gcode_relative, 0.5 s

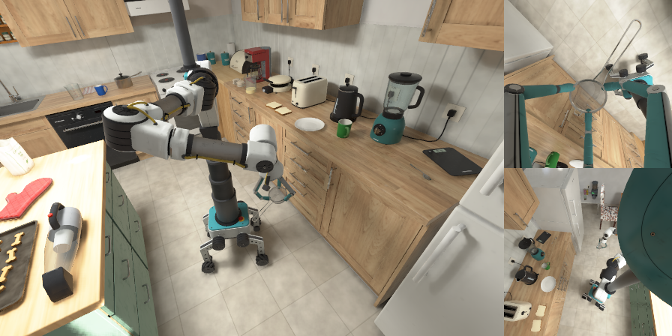R 274 -501 138, 19 16 -97, -64 77 1, 59, tips 0 -35 188, 31 18 188, -31 19 189. Base. Camera 156 -1106 763, 3 79 -62, 99 -10 -7

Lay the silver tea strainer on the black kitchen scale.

G91 G1 X0.7 Y1.0 Z0.3 A0.0 B0.0 C0.0 S43.8
M100 (base) 43.8 -18.4 7.7
